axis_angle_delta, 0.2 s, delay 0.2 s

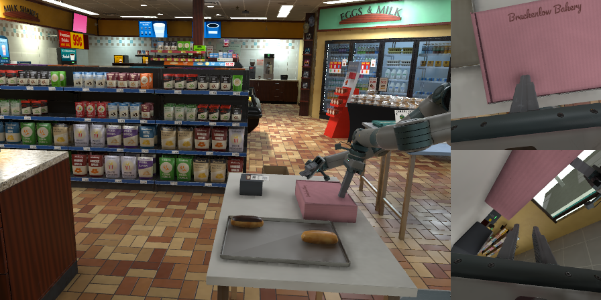R 724 -197 111, 45 88 10, -53 18 83, 30. L 596 60 86, 25 0 -97, 0 -100 0, 0. Base. Camera 983 1612 630, 7 -97 -23, -100 -8 2

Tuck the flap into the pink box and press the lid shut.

right position: 10.0 -0.7 -1.1; rotation: 0.30 0.85 -0.43 34.5; gripper: 3.3
left position: -0.1 0.0 -0.3; rotation: 0.26 0.96 -0.13 0.2
base: 0.0 0.0 0.0
